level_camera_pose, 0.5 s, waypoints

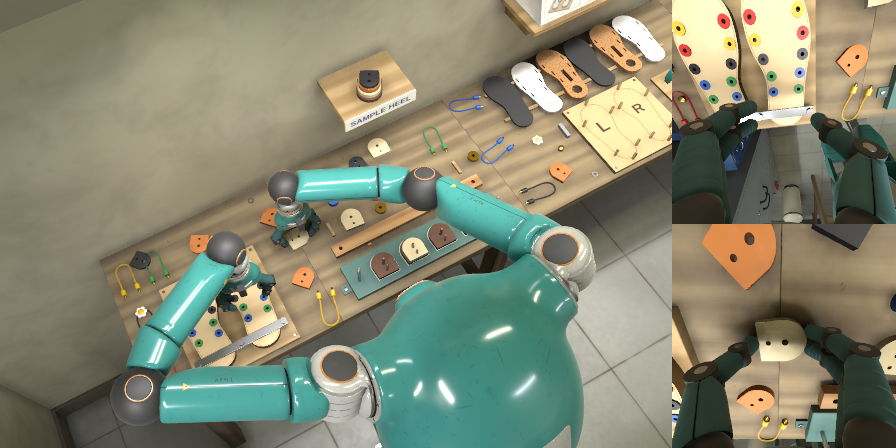R -176 1458 740, 2 100 1, 84 -2 54, 50, tips 0 -36 146, 12 30 147, -12 31 147. L -265 1332 530, 0 100 0, 95 0 30, 59, tips 0 39 146, 12 -37 147, -12 -38 147. Base. Camera 1475, -5 88 47, 100 6 0
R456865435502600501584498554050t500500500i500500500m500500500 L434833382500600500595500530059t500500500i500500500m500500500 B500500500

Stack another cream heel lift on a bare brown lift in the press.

R462852433502600501568498573033t500512497i500491498m500491498 L434833383500600500595500530059
